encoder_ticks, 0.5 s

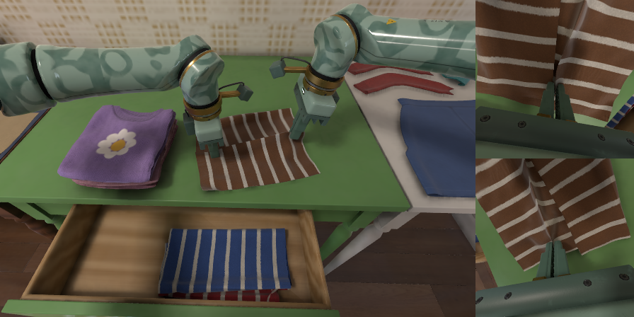R joints 117 31 -104 86 -101 88 -64, 596 -133 847, 0 17 -99, 100 0 0, 2. L joints 110 20 -99 89 -116 93 -38, 568 56 814, 4 -6 -100, -98 -20 -3, 5. Torso joints 173. Base. Head 0 50. Camera 222 0 1199, 64 0 -77, 0 -100 0
3376,2404,862,3029,904,3048,1324,2,3301,2276,918,3059,731,3109,1615,5,173,0,0,2048,2048,2617

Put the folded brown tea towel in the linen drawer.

3379,2408,864,3040,894,3038,1335,0,3310,2283,926,3055,742,3109,1591,0,173,0,0,2048,2049,2617
